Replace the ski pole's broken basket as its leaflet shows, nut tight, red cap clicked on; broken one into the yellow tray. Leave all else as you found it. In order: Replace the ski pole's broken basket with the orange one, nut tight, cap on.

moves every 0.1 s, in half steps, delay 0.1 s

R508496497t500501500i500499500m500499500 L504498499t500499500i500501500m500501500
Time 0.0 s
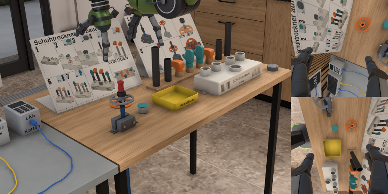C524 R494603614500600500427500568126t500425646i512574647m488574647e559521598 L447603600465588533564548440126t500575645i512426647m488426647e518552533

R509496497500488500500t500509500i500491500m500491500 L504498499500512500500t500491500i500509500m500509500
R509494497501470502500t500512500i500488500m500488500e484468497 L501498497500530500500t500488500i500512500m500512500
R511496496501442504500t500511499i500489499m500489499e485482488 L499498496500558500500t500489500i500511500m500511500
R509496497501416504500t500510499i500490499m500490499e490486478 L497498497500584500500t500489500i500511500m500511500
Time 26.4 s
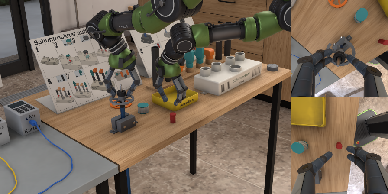C524 R514647576508600498578493438036t500473646i512526647m488526647e608576572 L471636570491600503598509481035t500527646i512474646m488474647e516548513

L501496492498650502500
L501496494498650502500
L501496494498650502500
L501498496500652502500
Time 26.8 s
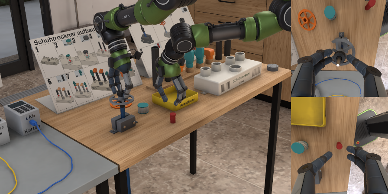C524 R514647576508600498578492438036t500473646i512526647m488526647e608575572 L471636570496599509547510412035t500527646i512474646m488474647e517544519

L498498498499652504500
L498498498499652504500
L498498498499650504500
L498498498499650504500
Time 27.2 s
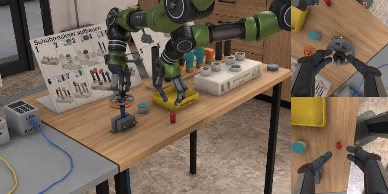C524 R514647576508600498578492438036t500473646i512526647m488526647e608576572 L471636570505599509461511409035t500527646i512474646m488474647e526553514

L498498500501650504500
L498498500501650504500
L500498500503642505500
L498498500503600505500
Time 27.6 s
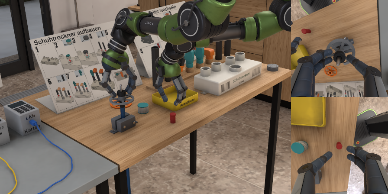C524 R514647576508600498578492438036t500473646i512526647m488526647e608576572 L471636570510599502404511473035t500527646i512474646m488474647e533562505

L498498500503554505500
hold
hold
hold
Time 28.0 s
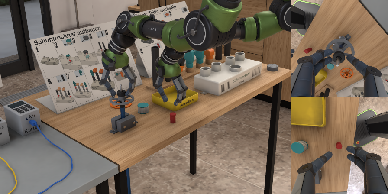C524 R514647576508600498578492438036t500473646i512526647m488526647e608576572 L471636570509600499402509517035t500527646i512474646m488474647e536566500

L502498498
L502498498500498500500t500495500i500504500m500505500
hold
Lt500495500i500504500m500505500
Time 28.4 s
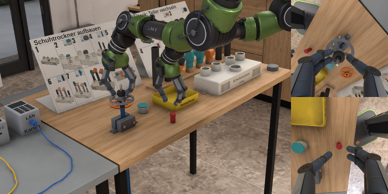C524 R514647576508600498578492438036t500473646i512526647m488526647e608576572 L471636570509600499402509517031t500524646i512476646m488476647e536566500

L502498498t500494500i500504500m500505500
Lt500495500i500504500m500505500
Lt500499500i500504501m500501500
Li500504500
L502500498t500490497i500505499m500507498
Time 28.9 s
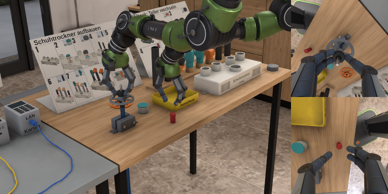C524 R514647576508600498578492438036t500473646i512526647m488526647e608576572 L471635570509600499402509517023t500521646i512481647m488480647e536566500

Lt500475489i500515494m500519493
Lt500470484i500520491m500523490
L503498496500474498500t500470484i500521490m500523490
L505498497500426498500t500468482i500524489m500526488
L505498495498382498500t500466479i500527487m500529486
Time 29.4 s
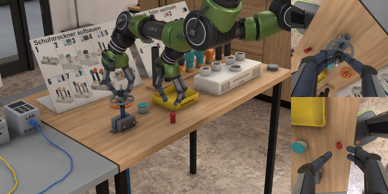C524 R514647576508600498578492438036t500473646i512526647m488526647e608576572 L471636570509600499401509514018t500517645i512482646m488482646e536566500

L507498495498358500500t500464478i500528486m500530485
L507498495498350500500t500465478
L506496497498348502500
L506496497498348500500
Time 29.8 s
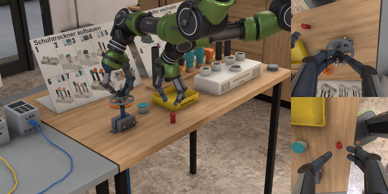C524 R514647576508600498578492438036t500473646i512526647m488526647e608575572 L471636570508599506418510443018t500517644i512482646m488482646e531560508

L508496499498348500500
L506496499498348498500
L506496501498348498500
L506496501498348498500
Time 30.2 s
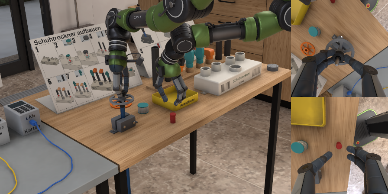C524 R514647575508600498578493438036t500473646i512526647m488526647e608575572 L471636569500599510493510401018t500517644i512482646m488482646e523550517

L506496503498348498500
L504496503498348498500
L504496503500346498500
L502496502500346498500
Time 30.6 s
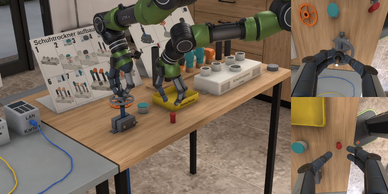C524 R514647576508600498578493438036t500473646i512526647m488526647e608576572 L472636570493600506573509432018t500517644i512482646m488482646e515543519

L502496502502346498500
L500496502502348498500
L500496502502348498500
L500496502502348498500
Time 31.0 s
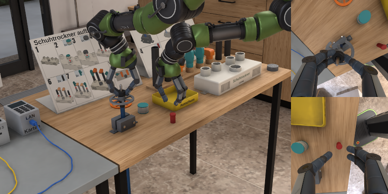C524 R514647576508600498578492438036t500473646i512526647m488526647e608576572 L472636570491600498598509515018t500517644i512482646m488482646e518552510

L498496500502346500500
L498496500502346500500t500465480
L498496498504346501500
L498496498504374501500
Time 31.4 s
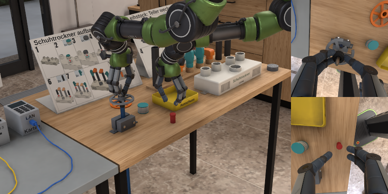C524 R514647576508600498578492438036t500473646i512526647m488526647e608576572 L472635571496599491549510586018t500517644i512482646m488483646e526561501

L500496498504422501500
hold
hold
hold
